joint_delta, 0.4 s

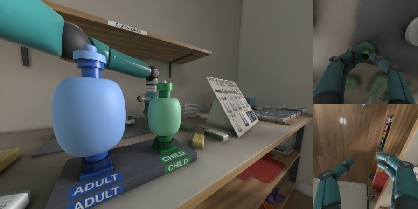R joints 113 101 -79 121 104 -85 -11, 431 -337 127, 0 0 -100, 55 84 0, 56, tips 0 -37 146, 12 36 147, -12 36 147. L joints 116 46 -88 55 -79 82 92, 667 183 41, 0 0 -100, 52 85 0, 15, tips 0 17 146, 12 -15 147, -12 -14 147. Torso joints 359. Base. Camera 181 24 183, 96 26 -11, 26 -97 0

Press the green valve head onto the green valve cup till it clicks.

R500500500500500500500501t500500500i500500500m500500500 L499500500500500500500485t500472485i500520490m500522489 B500500500
